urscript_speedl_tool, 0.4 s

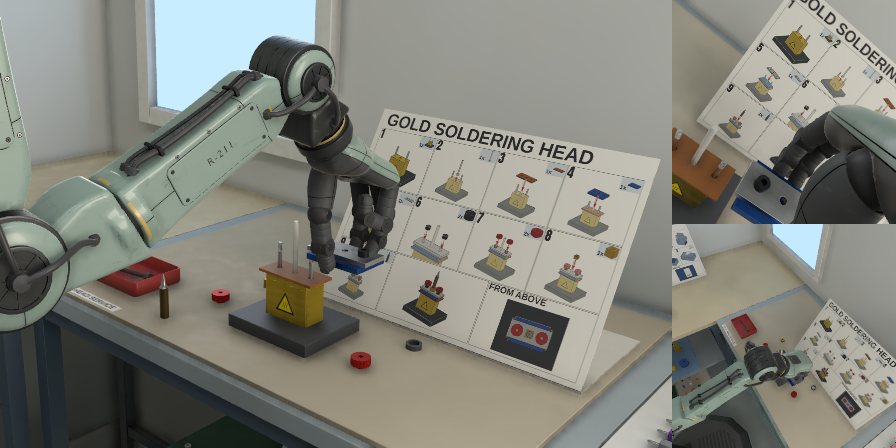R 26 359 974, 1 100 0, 64 0 77, 48, tips 19 22 149, 31 89 150, 8 89 150, -13 50 69. Camera 1360, 1 32 95, 100 -4 0

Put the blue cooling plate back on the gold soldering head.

speedl(in_tool([0.141, 0.021, -0.098, 0.00, 0.00, 0.00]), a=5)
rq_move(181)
set_thumb([0.000, 0.000, 0.000])
set_index([0.000, 0.000, 0.000])
set_middle([0.000, 0.000, 0.000])
set_ring([0.000, 0.006, -0.003])
